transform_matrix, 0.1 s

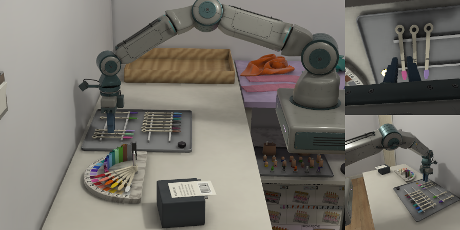R 730 44 49, 0 0 -100, 2 -100 0, 17. Base. Camera 434 1792 806, 5 -93 -37, -100 -5 0
matrix: 1.000 0.021 -0.002 0.730 0.021 -1.000 -0.002 0.044 -0.002 0.002 -1.000 0.049; gripper: 0.017
base: 0.000 0.000 0.000

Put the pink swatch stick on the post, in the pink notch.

matrix: 1.000 0.024 -0.002 0.730 0.024 -1.000 -0.002 0.045 -0.002 0.002 -1.000 0.032
